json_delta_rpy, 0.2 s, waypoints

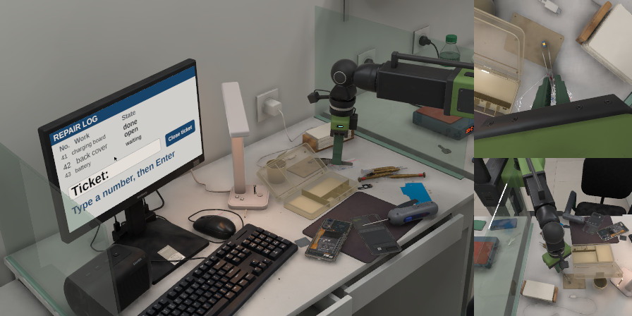R 289 -645 22, 4 -5 -100, -77 -64 0, 11. Camera 1571 524 1010, -54 -68 -49, -76 65 -5

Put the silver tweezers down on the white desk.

{"arm": {"position": {"x": -0.1, "y": 0.0, "z": -2.1}, "rotation": {"roll": 0.0, "pitch": 0.1, "yaw": 0.0}}}
